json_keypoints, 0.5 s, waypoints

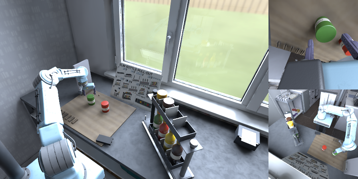R 558 419 115, 0 0 -100, 71 -70 0, 68. Base. Camera -81 -438 886, 69 43 -58, 54 -84 1
{"arm": {"points": [557.9, 419.0, 235.3, 526.7, 450.1, 115.3, 589.4, 387.7, 115.4]}, "base": [0.0, 0.0, 0.000]}

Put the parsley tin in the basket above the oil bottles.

{"arm": {"points": [562.7, 413.7, 196.1, 531.5, 444.9, 76.1, 594.2, 382.6, 76.1]}, "base": [0.0, 0.1, 0.000]}
